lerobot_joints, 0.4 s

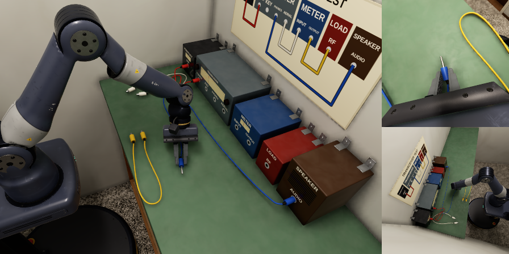R joints -1 47 84 -31 63 126, 508 -94 17, -15 -46 -87, -95 31 1, 17. Torso joints 510. Base. Camera 293 -584 730, 31 62 -72, 91 -41 4
{"j1.pos": -1.1, "j2.pos": 47.1, "j3.pos": 83.7, "j4.pos": -30.9, "j5.pos": 63.5, "j6.pos": 126.3, "grip.pos": 15, "t1.pos": 509.6, "forward.pos": 0.0, "left.pos": 0.0, "turn_left.pos": 0.0}

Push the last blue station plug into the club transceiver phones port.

{"j1.pos": -1.1, "j2.pos": 46.3, "j3.pos": 83.6, "j4.pos": -30.7, "j5.pos": 64.1, "j6.pos": 125.9, "grip.pos": 0, "t1.pos": 509.7, "forward.pos": 0.1, "left.pos": 0.0, "turn_left.pos": 0.0}
